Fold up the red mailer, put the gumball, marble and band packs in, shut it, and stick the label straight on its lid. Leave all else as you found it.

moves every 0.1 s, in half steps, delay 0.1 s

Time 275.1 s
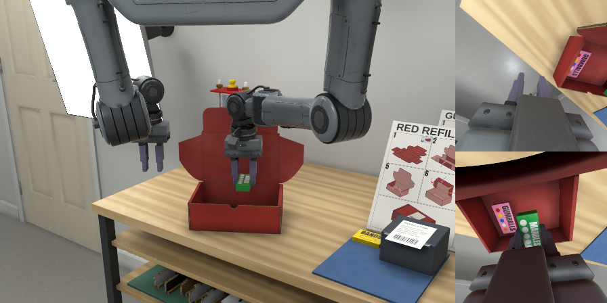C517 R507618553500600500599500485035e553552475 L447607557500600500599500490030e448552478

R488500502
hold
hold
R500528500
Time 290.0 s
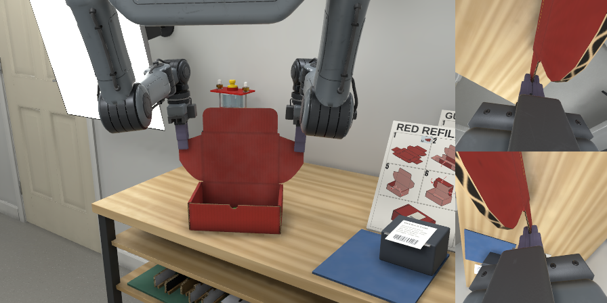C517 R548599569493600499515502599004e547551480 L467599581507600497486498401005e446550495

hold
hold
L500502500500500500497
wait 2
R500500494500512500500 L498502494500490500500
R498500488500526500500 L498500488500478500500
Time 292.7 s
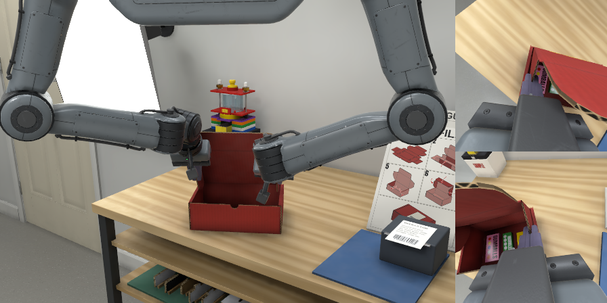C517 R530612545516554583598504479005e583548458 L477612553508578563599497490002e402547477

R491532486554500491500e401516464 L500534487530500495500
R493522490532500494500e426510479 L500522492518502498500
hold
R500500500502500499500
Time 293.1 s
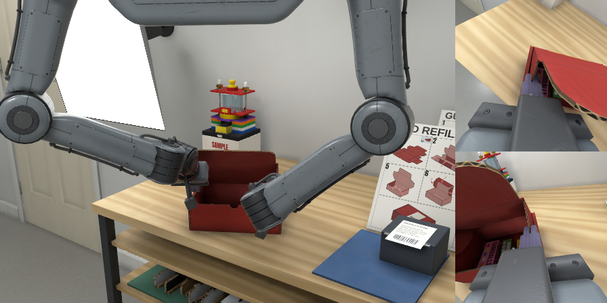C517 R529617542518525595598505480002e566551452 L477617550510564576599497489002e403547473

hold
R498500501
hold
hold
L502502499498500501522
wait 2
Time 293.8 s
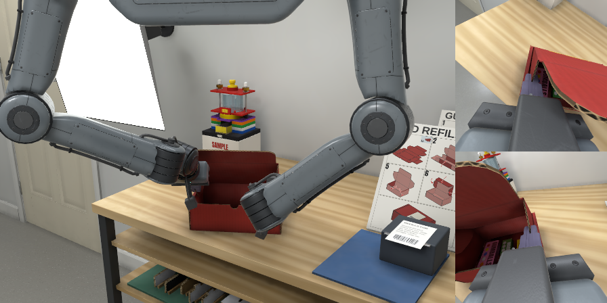C517 R529617542518525595598505480002e565551452 L477617550511563577599497489002e403547473

hold
hold
hold
hold
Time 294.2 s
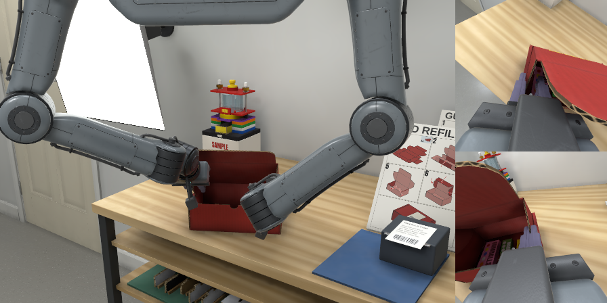C517 R529617542518525595598505480002e565551452 L477617550511564576599497489024e403547473

L498500501
L495486485
L493464456
L488450437514506498492
L484444430539516496500
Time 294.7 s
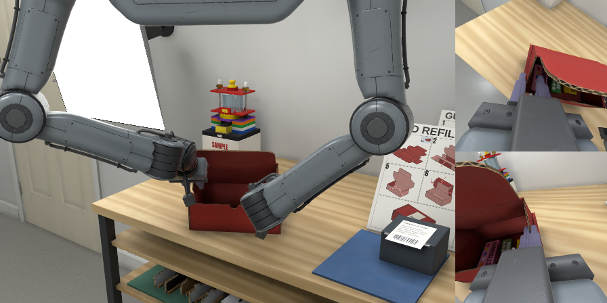C517 R529617542518524595598505481002e565551452 L476612544511563577599496488024e401546470

L488434435553524494492
L502420447550532493500e446470496
L522406470534536496493e441470519
L539394492513534500500e441468533
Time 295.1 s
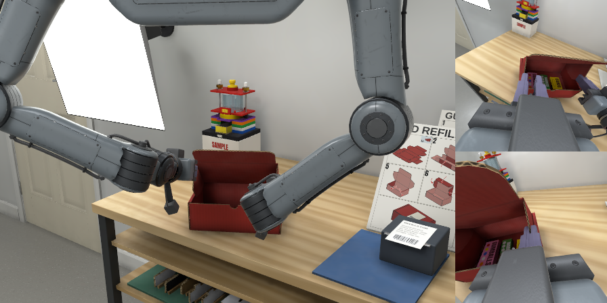C517 R529617542518524595598505480002e565551452 L475597531530535589595499468016e391540465

L557408516499526503500
L569446541496516501495
L560488544497508499497
L531522524500504500497
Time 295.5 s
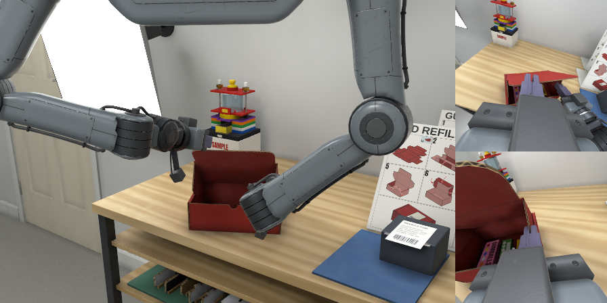C517 R529617542518524595598505480002e565551452 L488581536544535583588500453000e385538472

L506542505
L497546499
L498548501
L498554501
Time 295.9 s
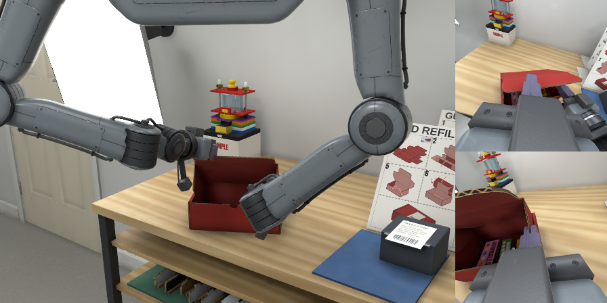C517 R529617542518524595598504480002e565551452 L490589538545534582588500452000e389540473

L498556501500500500500
L500558500e519512507
L499556498
L498548501
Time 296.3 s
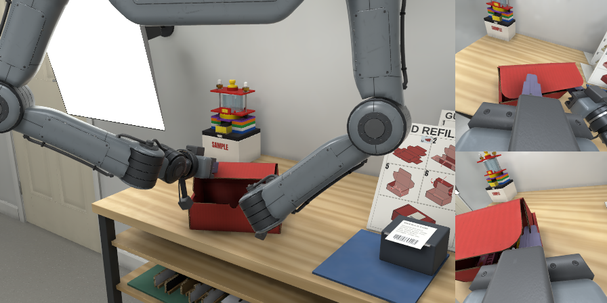C517 R529617542518524595598504480002e564551452 L490600538545534583588500452000e392542474

L497512499492498502500
L498458492483494507500
L503432501471488513500
L513436521458484519500
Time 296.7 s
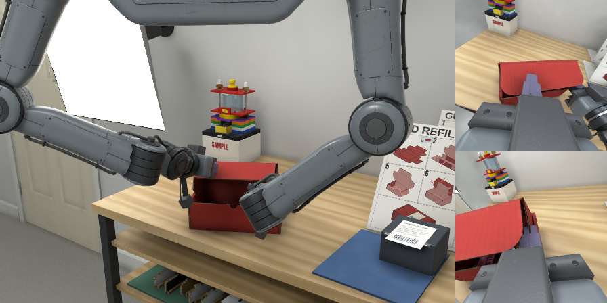C517 R529617542518524595598504480002e565551452 L490600537543539582589500454000e393543473

L522454537450482520500e559530515
L527476546445482519500e596542531
L528496550445482519500e628544546
L530510549445482519500e647534573
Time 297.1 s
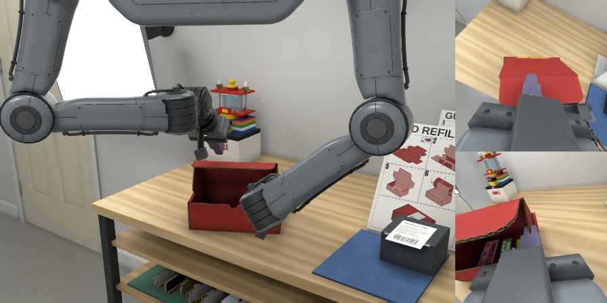C517 R529617542518525595598505480002e565551452 L494590546523574563594499467000e404548476

L535524550448482516500e643514596
L541548552453484511500e617500579
L537564551459486509500e600494538
L526562542467488508500
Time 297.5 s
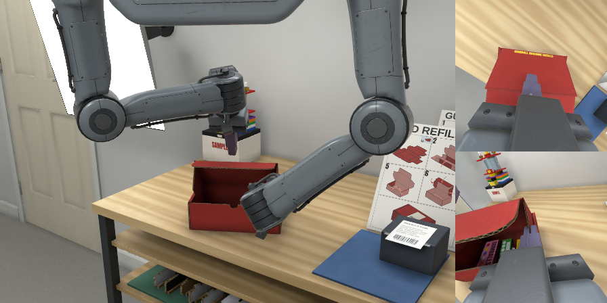C517 R529617542518525595598504480002e565551452 L503597557508594534598499479000e433552491

L519550526478490505500
L507536502490494503500
R499500498501500502522 L498522488
L497510490500500500500
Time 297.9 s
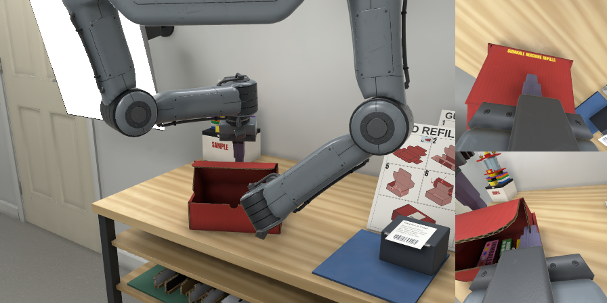C517 R529617542518525595598504480002e565551452 L506606561503598520599500485000e448551492

Re497498490
hold
hold
hold
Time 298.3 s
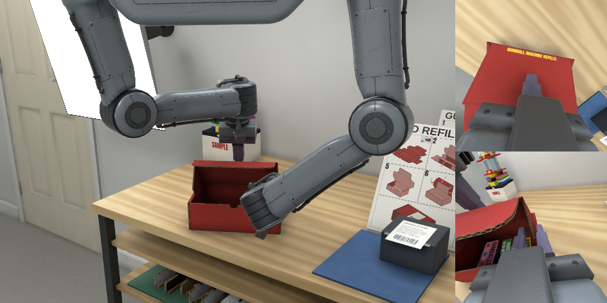C517 R529617542518525595598505480024e565551451 L506607560503598520599500485000e448551490

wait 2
R498498488
R492490461e496492459
R487484431500500500492e490482428
R484478409e488474416
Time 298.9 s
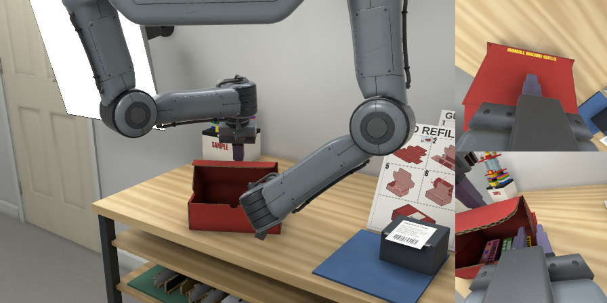C517 R529616540518524595598505480024e565550447 L506607561503598521599500485000e448551490

R475466414495496497492e509472428
R454448447480486498500
R438436484466478498500
R431432507460474498493
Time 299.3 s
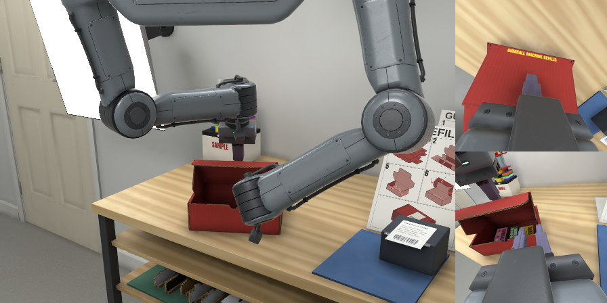C517 R522608522514531594599503485016e567544432 L506607560503598520599500485000e448551490

R435436512461474497500
R445446511470478499500
R461462508479484500500
R480482504489492499500
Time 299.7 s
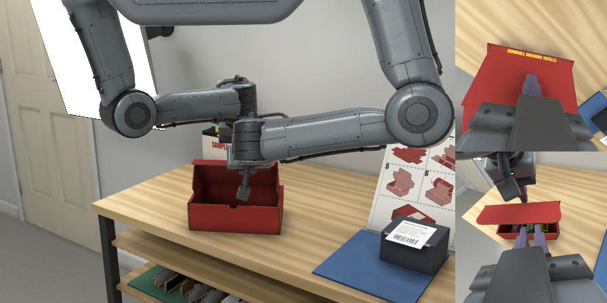C517 R508595524498556583600500502016e573543431 L506607560503598521599500485000e448551490

R496494501497498499497
hold
hold
hold
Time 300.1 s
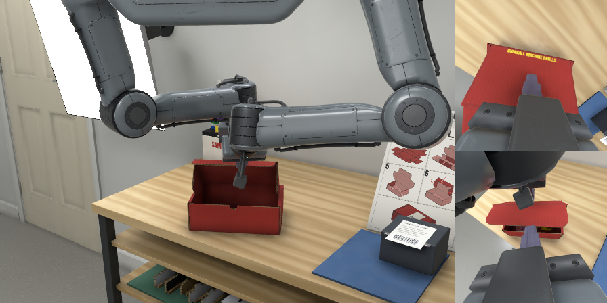C517 R506592524495560580600500506000e572543432 L506607560503598521599500485000e448551490

hold
R498508513498502501500
R495516523498504501500 L499500498
R494520521502502499500 L497500499500502500500
R497524509506500500500 L499498496500504500500
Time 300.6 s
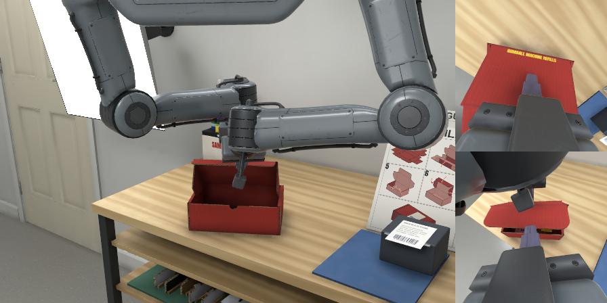C517 R506593526496560580600500505000e570544433 L506607560503598521599500485000e448551490

R501536502513500500500 L501500496
R501550502520500502500e502506518 L499504496
R500560508521500502500 L498508494
R503562516521500502500 L498508492
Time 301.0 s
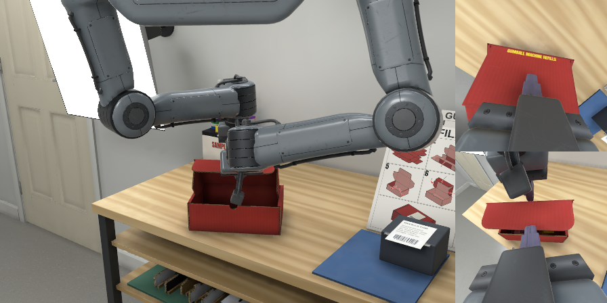C517 R505602528497553585600500504000e570545436 L506607560503598521599500483000e447551490

R505560528521500502500 L497510490
R506556538521500502500 L497510490
R508546546519500500500 L499512490
R508536546515500500500 L497514490
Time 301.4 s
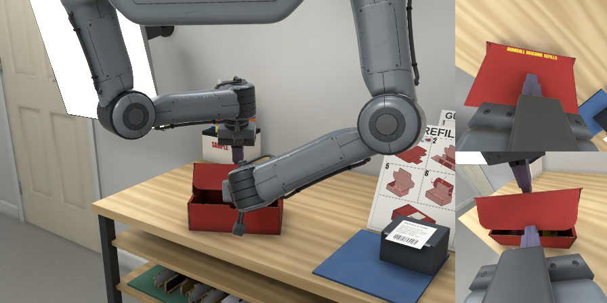C517 R506615533496538592600500504000e565548441 L505608559503598521599500483000e447551488

R505520530 L498518488
R502504512503500501500 L497520484
R501498502 L497524482
R502496499 L497526482
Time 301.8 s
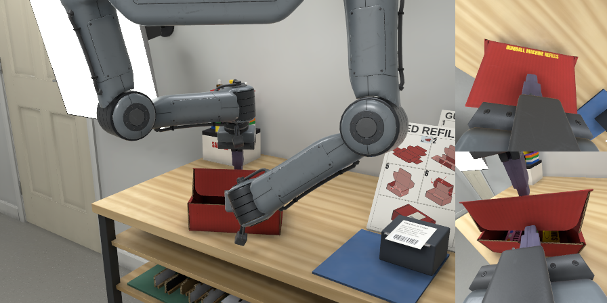C517 R507620539496532595600500505000e560550446 L505610557504598521599500483000e448551485

R501494497 L496524487
R501494497 L496520489
R500494500 L498516492
hold
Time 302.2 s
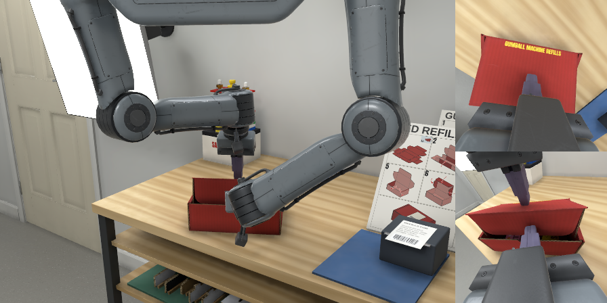C517 R507620537496533594600500505000e561550445 L505613555504598521599500483000e448551481

hold
hold
hold
R503482476 L498510494498498501500
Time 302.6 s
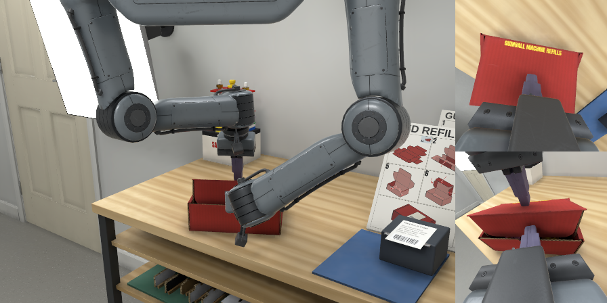C517 R507620537496532594600500505000e561550445 L505614555503598521599500483000e449551481

R507470443501502502524 L499508496
R526466414504506513500e535478445 L498510494500498500500
R549468401507512529500e541470437 L498512494
R574478403512518544500e538464436 L498516494
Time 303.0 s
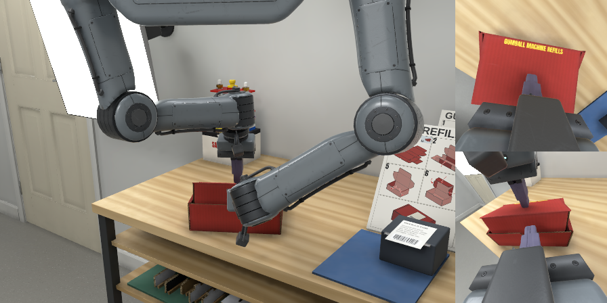C517 R509615526496531595600504503004e565547438 L505615555503598521599500484000e449551480

R589488409515522556500e526464437 L498518492
R597494415515524560500e515464441 L498524492
R599494414515526562500e503464442 L498528494
R601498416515526562500 L499528496
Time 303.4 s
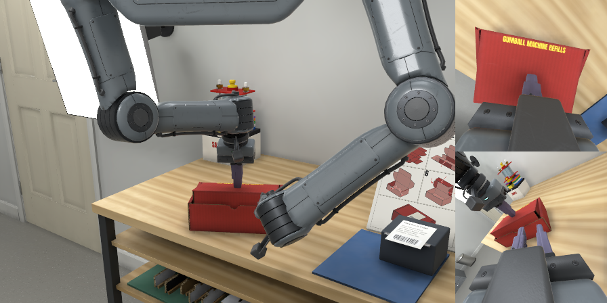C517 R525611508500522598593537492024e572539424 L505618554503598521599500484000e450551478

R601504422515524560500e474464443 L499526496e501500496
R606514431514524558500 L499520498e494500502
R611524438514524557500 L497516499e494502502
R615532447513522555500 L499510498e498502501
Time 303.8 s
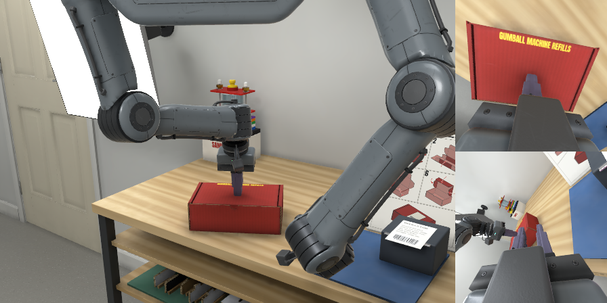C517 R550612489512513599559579483024e568532413 L505624553503598521599500485000e451551476

R616538449512522553500
R610538451512522553500
R603536453511522549500
R587530462508518539500
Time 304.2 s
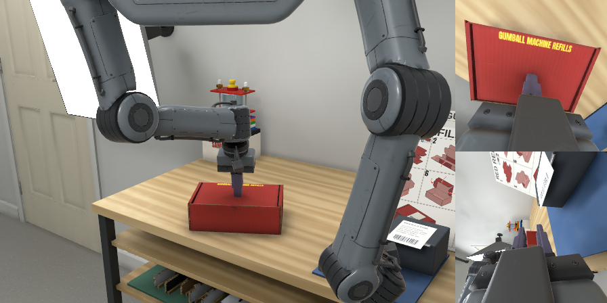C517 R575620477523510597521597485024e558533413 L505624553503598521599500484000e450551477

R565522473507512529500
R535512485503508518500
R511504496
hold
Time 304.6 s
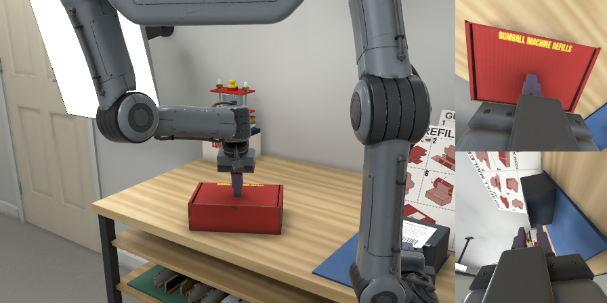C517 R589625471530510595497599490024e556536417 L505624553503598521599500485000e450551477

hold
R508500527 L502476512498500501500
R516500550 L502444527496500501500
R517498555 L508426552494500500500
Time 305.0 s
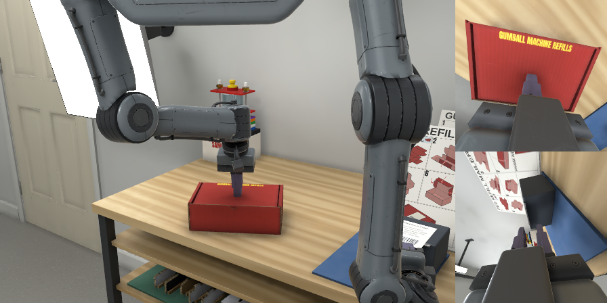C517 R589625472530511595496599490024e557536417 L504623553503598520599500484000e450551478

R513500540500500500476 L508430560492500500500
R507500521 L510444551492500500500
L506458538494500502500
L502478520
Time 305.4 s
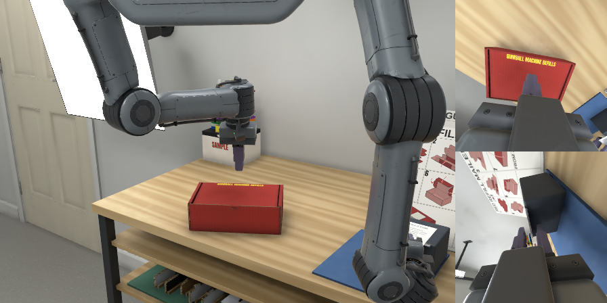C517 R592625481530511595497599490020e561537417 L506608565502599515599500484000e450550493

L500494506
hold
L500500500
hold
